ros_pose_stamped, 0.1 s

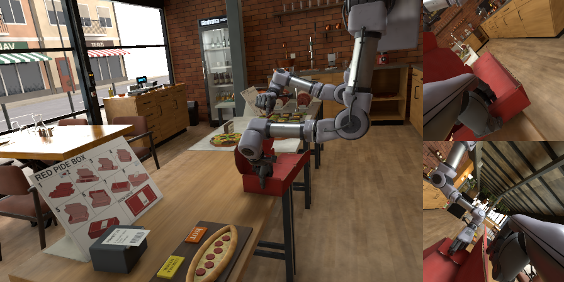R 459 -26 1054, 0 62 -79, -1 79 62, 0, tips 21 44 80, 20 46 124, 5 43 74, -11 40 66, -27 37 59. L 380 231 842, 7 -2 -100, -1 100 -2, 26, tips 14 -27 124, 22 -68 125, 5 -69 125, -12 -42 58, -28 -40 52. Base. Camera -37 1245 1339, 51 -81 -27, -86 -50 -11
right_pose: {position: {x: 0.4592, y: -0.0265, z: 1.0540}, orientation: {x: -0.004, y: 0.945, z: 0.326, w: 0.001}}
right_gripper: {position: 0.0000}
right_thumb: {thumb_x: 0.0212, thumb_y: 0.0442, thumb_z: 0.0803}
right_index: {index_x: 0.0203, index_y: 0.0461, index_z: 0.1242}
right_middle: {middle_x: 0.0050, middle_y: 0.0434, middle_z: 0.0742}
right_ring: {ring_x: -0.0113, ring_y: 0.0398, ring_z: 0.0663}
right_little: {little_x: -0.0270, little_y: 0.0373, little_z: 0.0595}
left_pose: {position: {x: 0.3800, y: 0.2311, z: 0.8415}, orientation: {x: -0.007, y: 0.999, z: -0.009, w: 0.035}}
left_gripper: {position: 0.0261}
left_thumb: {thumb_x: 0.0144, thumb_y: -0.0274, thumb_z: 0.1237}
left_index: {index_x: 0.0224, index_y: -0.0682, index_z: 0.1253}
left_middle: {middle_x: 0.0050, middle_y: -0.0689, middle_z: 0.1251}
left_ring: {ring_x: -0.0117, ring_y: -0.0421, ring_z: 0.0575}
left_little: {little_x: -0.0276, little_y: -0.0395, little_z: 0.0523}
base: {forward: 0.0000, left: 0.0000, turn_left: 0.000}

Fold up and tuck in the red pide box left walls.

right_pose: {position: {x: 0.4633, y: -0.0266, z: 1.0545}, orientation: {x: -0.002, y: 0.945, z: 0.326, w: 0.002}}
right_thumb: {thumb_x: 0.0212, thumb_y: 0.0438, thumb_z: 0.0802}
right_index: {index_x: 0.0205, index_y: 0.0468, index_z: 0.1244}
right_middle: {middle_x: 0.0050, middle_y: 0.0438, middle_z: 0.0743}
right_ring: {ring_x: -0.0111, ring_y: 0.0399, ring_z: 0.0665}
right_little: {little_x: -0.0269, little_y: 0.0373, little_z: 0.0594}
left_pose: {position: {x: 0.3800, y: 0.2315, z: 0.8403}, orientation: {x: -0.007, y: 0.999, z: -0.007, w: 0.035}}
left_gripper: {position: 0.0111}
left_thumb: {thumb_x: 0.0180, thumb_y: -0.0574, thumb_z: 0.1122}
left_index: {index_x: 0.0214, index_y: -0.0513, index_z: 0.1204}
left_middle: {middle_x: 0.0050, middle_y: -0.0520, middle_z: 0.1182}
left_ring: {ring_x: -0.0117, ring_y: -0.0421, ring_z: 0.0569}
left_little: {little_x: -0.0276, little_y: -0.0395, little_z: 0.0522}
base: {forward: -0.0001, left: 0.0001, turn_left: 0.000}
